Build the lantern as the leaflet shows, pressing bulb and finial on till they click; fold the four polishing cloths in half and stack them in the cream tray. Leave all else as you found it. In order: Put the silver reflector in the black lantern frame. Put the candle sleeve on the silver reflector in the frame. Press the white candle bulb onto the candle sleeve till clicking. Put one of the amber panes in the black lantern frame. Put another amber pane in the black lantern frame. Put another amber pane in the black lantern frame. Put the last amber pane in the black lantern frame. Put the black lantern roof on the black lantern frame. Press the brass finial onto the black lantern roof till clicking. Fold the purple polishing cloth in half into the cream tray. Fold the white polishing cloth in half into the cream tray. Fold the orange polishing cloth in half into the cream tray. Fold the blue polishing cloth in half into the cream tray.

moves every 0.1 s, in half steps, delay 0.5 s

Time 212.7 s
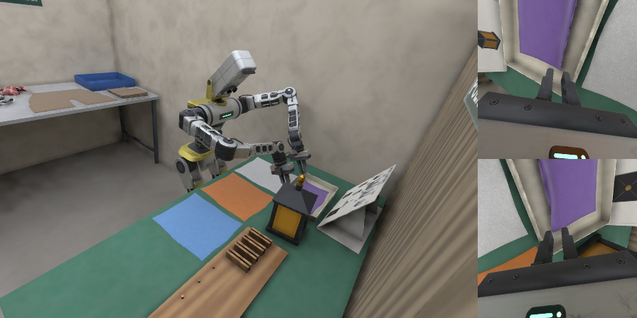C530 R587676496540587469568450447016e504620476 L619676537540586469432550553016e590585611

B470500500
B456500500
B449500499
B450500499
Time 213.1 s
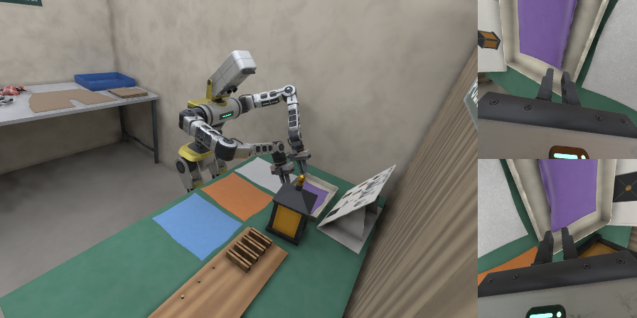C530 R587676496540587469569450447016e503620477 L619676537540586469432550553016e589585611

B459500500
B473500500
B489500500
hold
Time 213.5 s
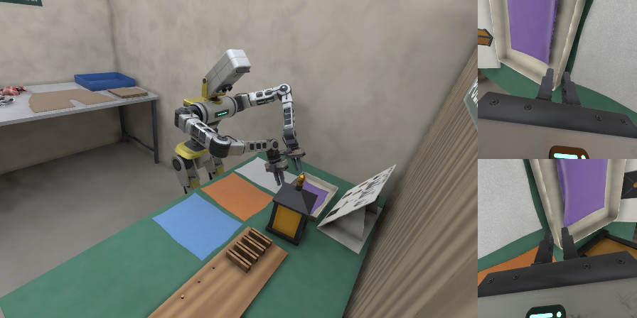C530 R576676504539587469569450447016e490620487 L608676546540587469432550553016e576585621

hold
hold
hold
hold
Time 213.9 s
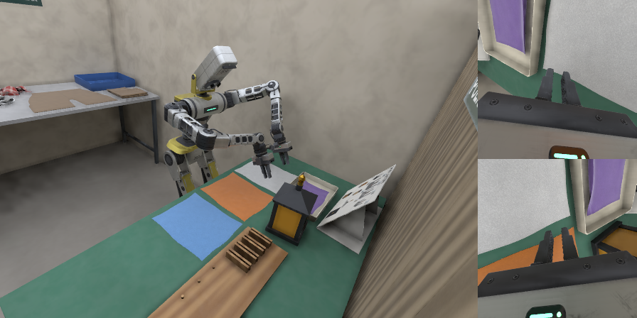C530 R563676514540586469568450447016e479620495 L595675556540586469432550553016e565585629

hold
R497500505502500504530 L495500504502500504530
R492502509505500507500 L492502509505500507500e505508512
R488502516509500512500 L489502515509500512500e508516518
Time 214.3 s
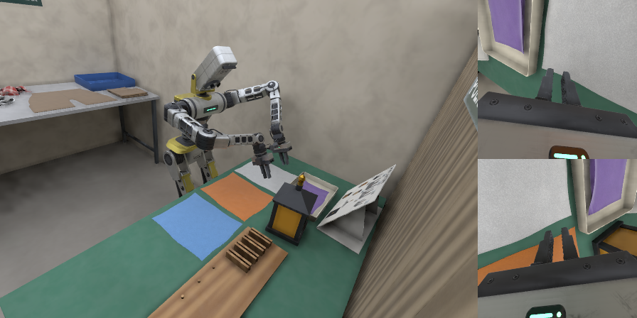C530 R564676514540587469568450447016e480620495 L596676555540586469432550553016e566585629

R485504522513500517500 L485506522513500517500e510522519
R482506524516500521500 L481506526516500521500e510524522
R478506527518500522500 L479506529518500522500e511526518
R477506528518500524500 L479506529519500523500e510528515
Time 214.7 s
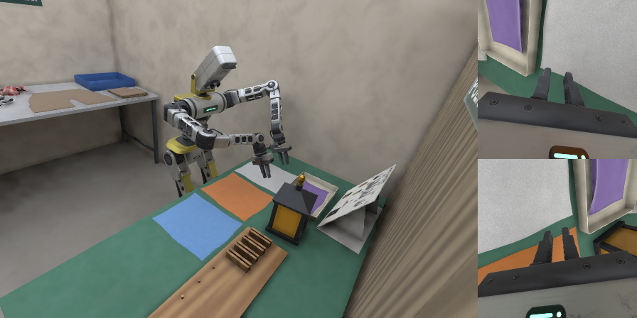C530 R563676515537588471570453446046e480620495 L595676556537588471431547554046e566585630

R476508530518500524500 L477508528518500524500e509530512
R477514528518500524500 L477514528518500524500e509534508
R478522527518500522500 L478520527517500523500e510538503
R483532522513500517500 L483532522513498517500e508536498
